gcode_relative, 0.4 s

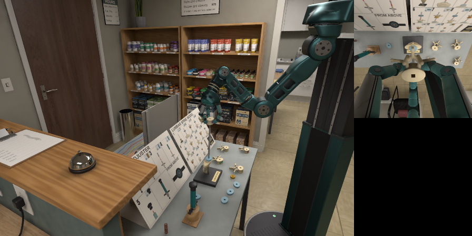R 489 -195 358, 0 0 -100, -97 -24 0, 37, tips 0 -26 152, 24 14 152, -23 13 152. Base. Camera 966 709 780, -29 -88 -37, -95 32 -3

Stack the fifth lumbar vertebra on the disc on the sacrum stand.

G91 G1 X0.0 Y1.0 Z-6.3 A0.0 B0.0 C0.0 S21.8
M100 (index) 0.0 0.0 -0.1
